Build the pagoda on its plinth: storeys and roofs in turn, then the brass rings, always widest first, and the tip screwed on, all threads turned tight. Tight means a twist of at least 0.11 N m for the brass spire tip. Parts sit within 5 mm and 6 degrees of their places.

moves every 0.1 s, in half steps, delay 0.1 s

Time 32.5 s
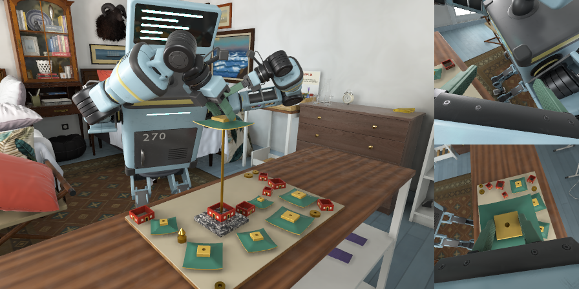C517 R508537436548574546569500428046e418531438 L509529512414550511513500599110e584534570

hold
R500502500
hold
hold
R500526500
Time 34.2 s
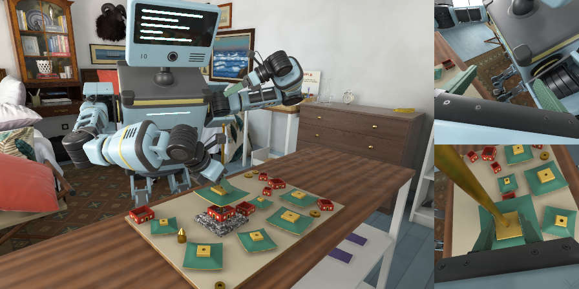C517 R508593435549574546569500428046e409564435 L509529512414550511513500599110e584534570

R500540500
R500518500
hold
hold
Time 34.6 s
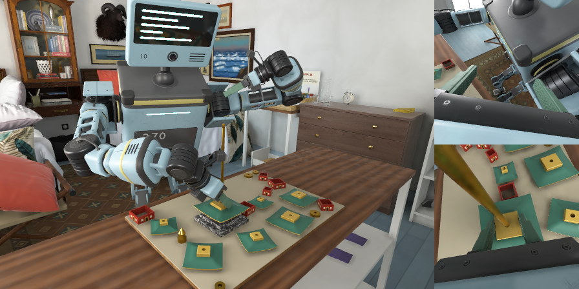C517 R508601435549574546569500427047e409567435 L509529512414550511513500599110e584534570

R500502500500500500511
hold
hold
hold
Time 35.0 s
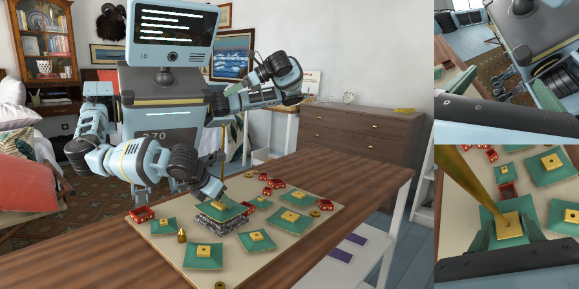C517 R508601435549574546569500428057e409567435 L509529512414550511513500599110e584534570

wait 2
R487486487
R471470474
R460458465
R450460466500500500510
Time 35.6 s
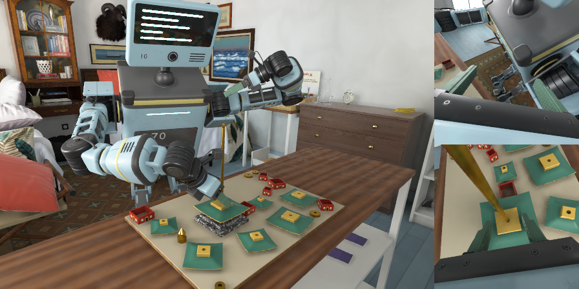C517 R504597432549574546569500427058e405564434 L509529512414550511513500599110e584534570

R432472478
R415488494
R403504508
R399510517500498500500
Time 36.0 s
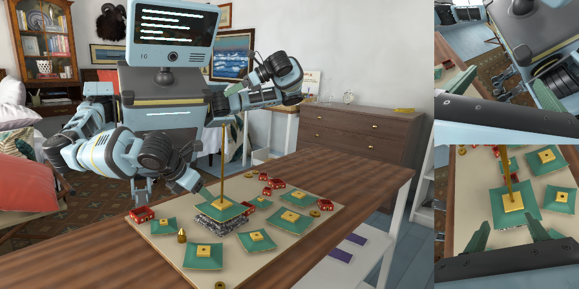C517 R489592428549574546569499427068e388565431 L509529512414550511513500599110e584534570

R398512519
R398514519502498501500e400504513
R398514519
R398516519
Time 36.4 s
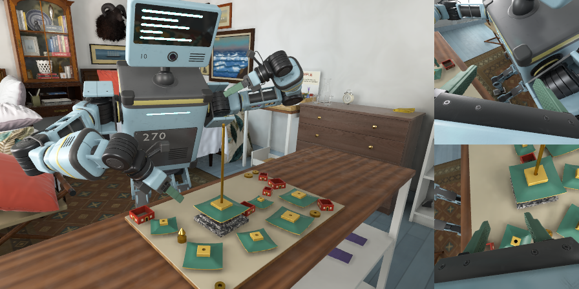C517 R464595433548574546569500428068e365566434 L509529512414550511513500599110e584534570

R404522518500498500500
R414530517
R443540510
R474544505
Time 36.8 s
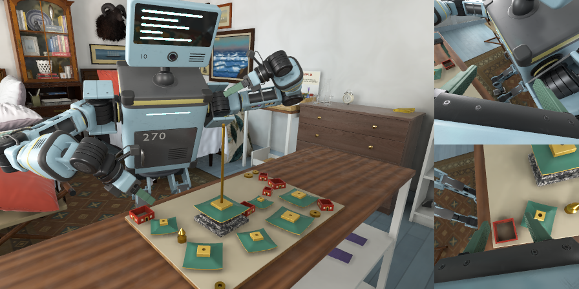C517 R447600436549574546570499428068e349568441 L509529512414550511513500599110e584534570

R492530502501498503500
hold
hold
hold
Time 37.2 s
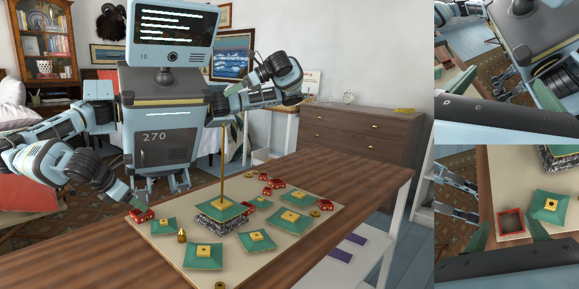C517 R445605436547574547570500429068e348569442 L509529512414550511513500599110e584534570

hold
R502516497
R504532493
R503540495
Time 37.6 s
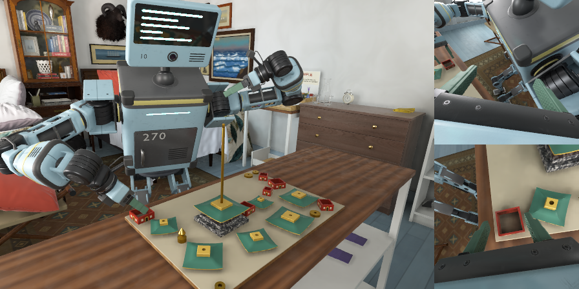C517 R445609435547575547570500429068e349571442 L509529512414550511513500599110e584534570

R501538498
R500524500
hold
hold
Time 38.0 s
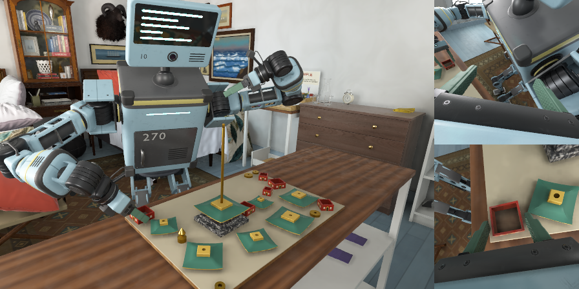C517 R445614435547574547570500429068e349573442 L509529512414550511513500599110e584534570

R498500499500500500493
hold
R500500500500500500493
hold
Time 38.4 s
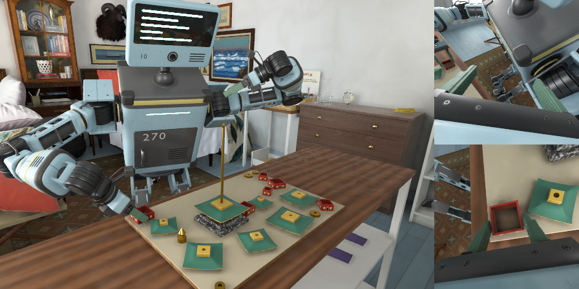C517 R445614435547574547570500429055e349573442 L509529512414550511513500599110e584534570

R500500500500500500493
hold
R500500500500500500493
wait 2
R500474500
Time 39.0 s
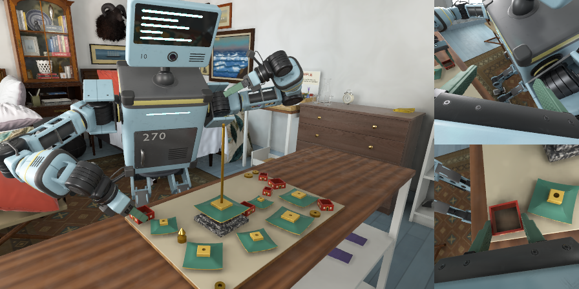C517 R445613435547574547570500429054e349573442 L509529512414550511513500599110e584534570

R503448499e501474491
R513422498
R523408500
R538404499
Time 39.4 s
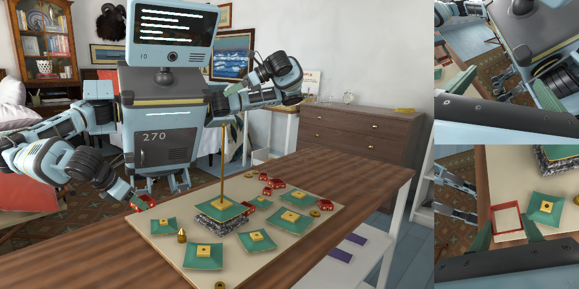C517 R448598435547575547570500429054e351567440 L509529512414550511513500599110e584534570

R550408497501500498500
R558412497
R559412498500502500500
R558414499e561452475
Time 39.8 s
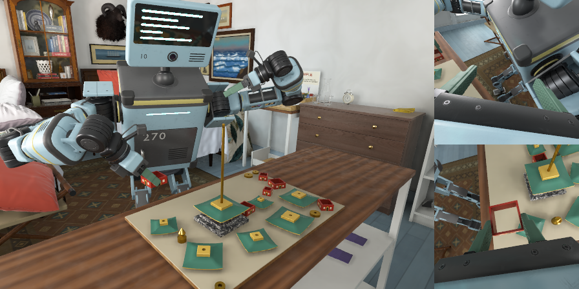C517 R459579434547574547570500429054e363560434 L509529512414550511513500599110e584534570

R558414499
R559414498
R559412498
R558414499
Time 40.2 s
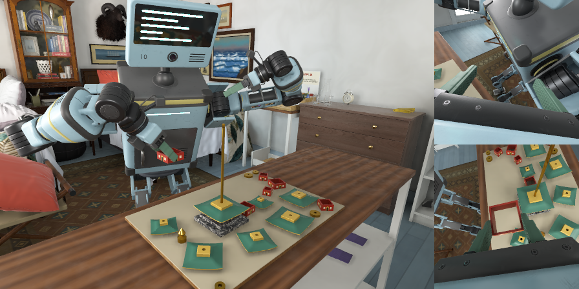C517 R472560434547575547570501429054e378549430 L509529512414550511513500599110e584534570

R559416498501502498500
R564416498
R566420499
R573426499
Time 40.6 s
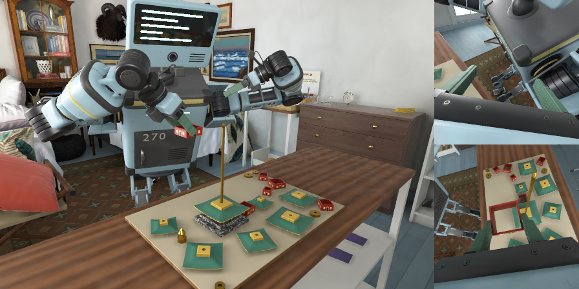C517 R485542434548574547570501428054e395538431 L509529512414550511513500599110e584534570

R580436498
R584460499
R580484498
R554512499
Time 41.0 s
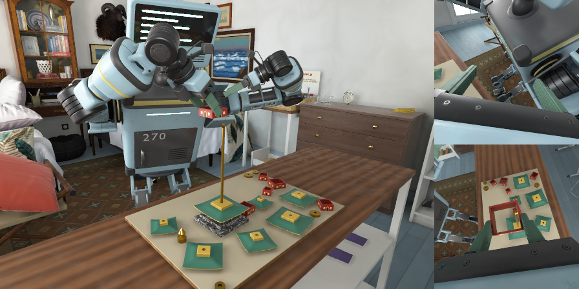C517 R503532434548574547570501428054e415528437 L509529512414550511513500599110e584534570

R524530498498502499500
R505526496
hold
hold
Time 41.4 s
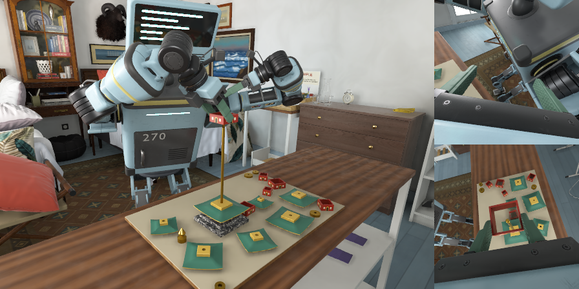C517 R506536433549574546569500428054e416530437 L509529512414550511513500599110e584534570

hold
hold
hold
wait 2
R500526500
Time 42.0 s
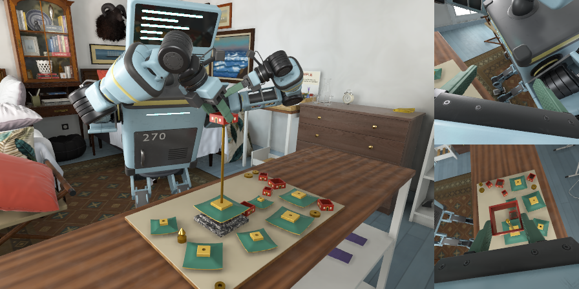C517 R506536434548574546569500428054e416530437 L509529512414550511513500599110e584534570

R500556500
R500584500
R500600500
R500608500e473558487
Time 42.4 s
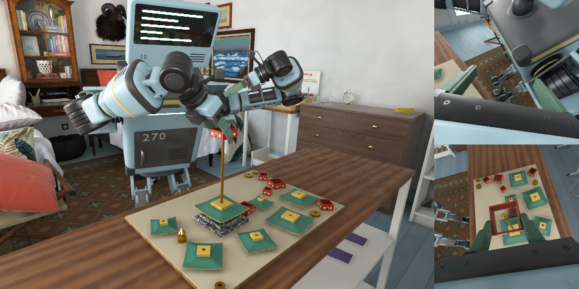C517 R506553434548574546569500428054e412540434 L509529512414550511513500599110e584534570

R498608499e476556490
R498606499
R500608500
R500608500
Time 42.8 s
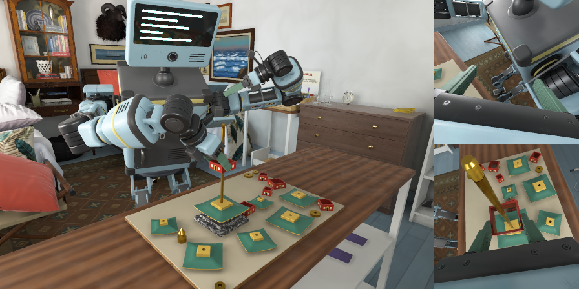C517 R506576433549574546569500428054e408553433 L509529512414550511513500599110e584534570

R500604500500502500500
R498586499
R500564500
R500534500
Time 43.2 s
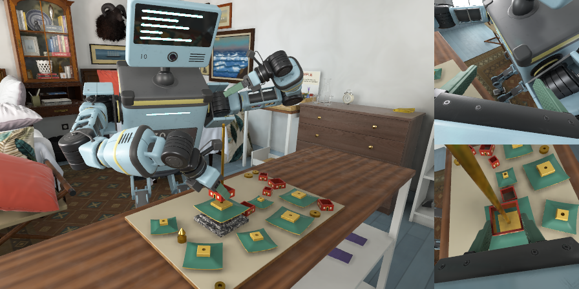C517 R506595433549574546568500427054e407563434 L509529512414550511513500599110e584534570

hold
hold
hold
hold
R500508500
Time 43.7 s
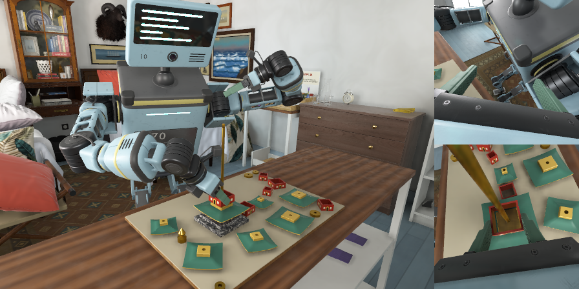C517 R506597433549574546568500427054e406564434 L509529512414550511513500599110e584534570

R502514501
R502518501500498500500
R500518500
R499518502
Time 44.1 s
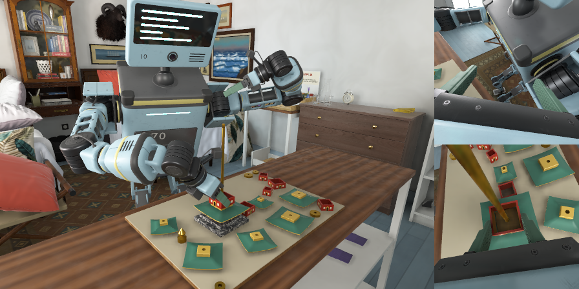C517 R506600433549574546569500428054e407566434 L509529512414550511513500599110e584534570

R502506501
hold
hold
R502504501500500500511
hold
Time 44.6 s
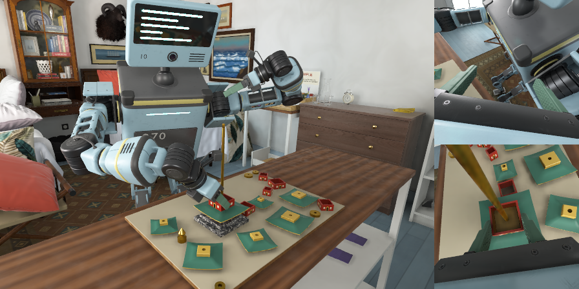C517 R506600433549574546569500428054e407566434 L509529512414550511513500599110e584534570

hold
hold
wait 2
R485482486 L511514481501494498460
R469466470 L523530460503486495460
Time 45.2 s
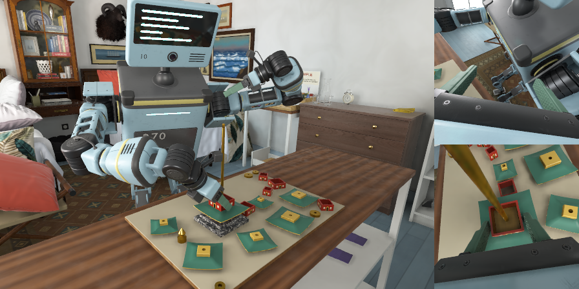C517 R506600433548574546569500428065e406565434 L510529511414550511512500599108e584534570

R456458460 L536544442502478492460
R448458458 L543554430502474492468e501506498
R432466458 L546560425502472492500e500502496
R418484459 L546560425502472492500
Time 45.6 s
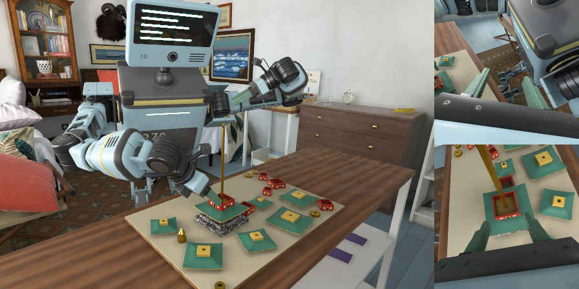C517 R496591425549574546569500428065e398561432 L518539498416554498496497600054e584536569

R422494463 L546560425503472490500
R441498474 L546560425503472490500
R468502488 L547560423503472490500
L547560423503470490500
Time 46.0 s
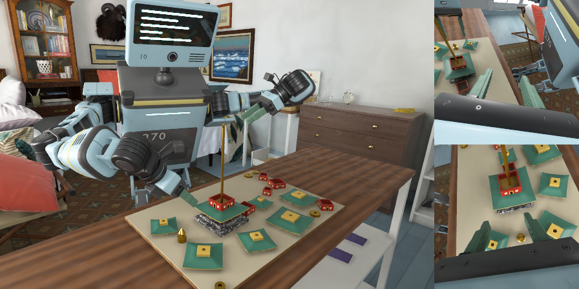C517 R481590418549574546569500427065e388561431 L528553482422560482475495597054e585537565

R500500500 L547560423503470490500e501500475
L548560426501472491500e500500472
L546558425501472491500e499500469
L546560425503472490500e499502462
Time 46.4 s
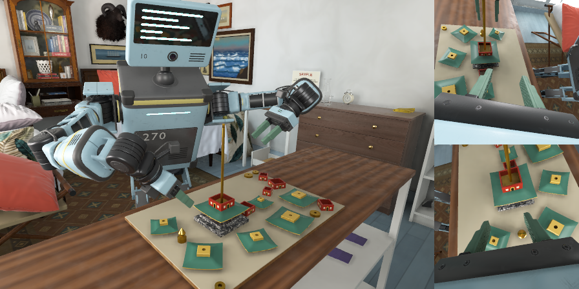C517 R481590418549574546569500428065e388561431 L539566466431565468455496589054e585538558

L547558423503472490500e498502457
L547558423502470492500e496500456
L546560425502470492500
L548560426503472490500
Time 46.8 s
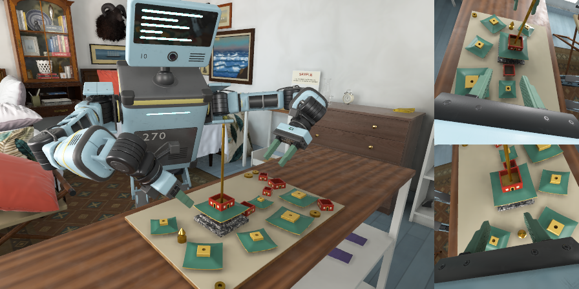C517 R481590418549574546569500428065e388561431 L549579449443570457437497577054e584538549

L543562430502474492500
L537566441502478492500
L524562463501484494500
L510550483
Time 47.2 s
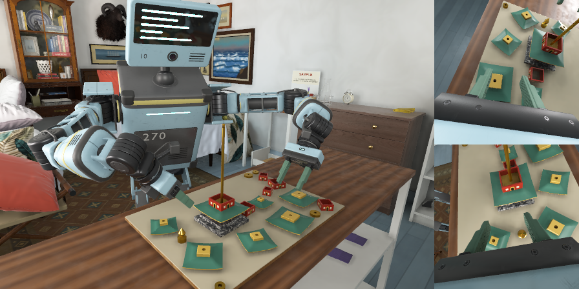C517 R481590418549574546569500428065e388561431 L558593436456574450424499565054e582541539

L503530495
hold
hold
hold
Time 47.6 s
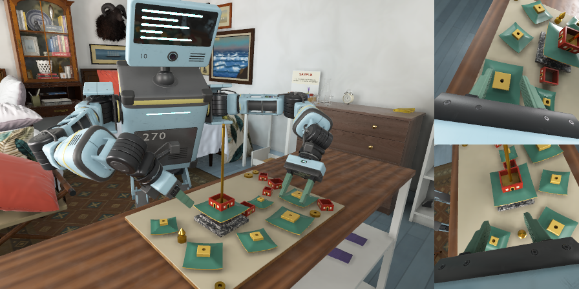C517 R481590418549574546569500428065e388561431 L559598434457574449423500564054e582543538

hold
L499516495500498500500
L499534490
L499544490500498500500e496510484
L500546493
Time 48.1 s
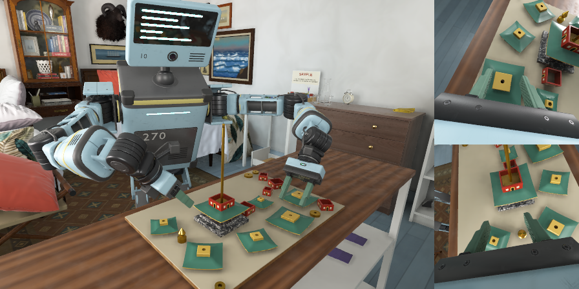C517 R481590418549574546569500428065e388561431 L558603433458574448422500563054e582545536

L500540496
L500536500
L500522500
hold
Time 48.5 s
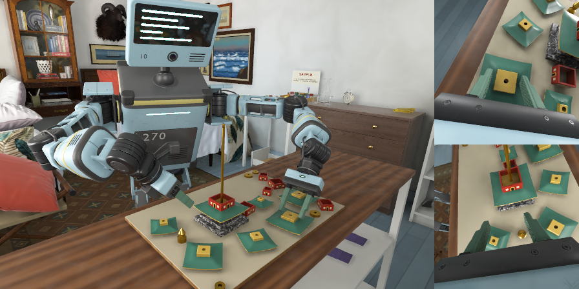C517 R481590418549574546569500428065e388561431 L558611432458574448422500563054e581548535

hold
L500500500500500500493
hold
L500500500500500500493
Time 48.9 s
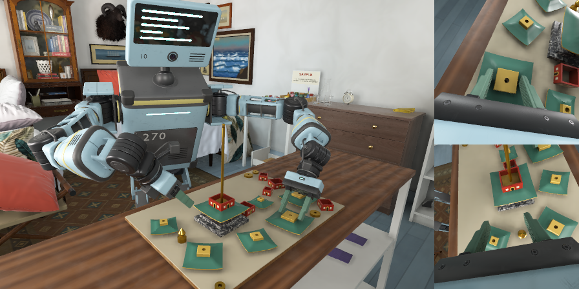C517 R481590418549574546569500428065e388561431 L558612432458574448422500563047e581548535

hold
L500500500500500500493
hold
L500500500500500500493
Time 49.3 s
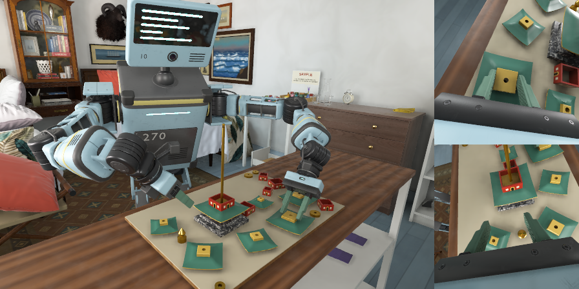C517 R481590418549574546569500428065e388561431 L558612432458574448422500563041e581548535

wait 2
L499474502
L497446501
L491420504
L482406510500502500500
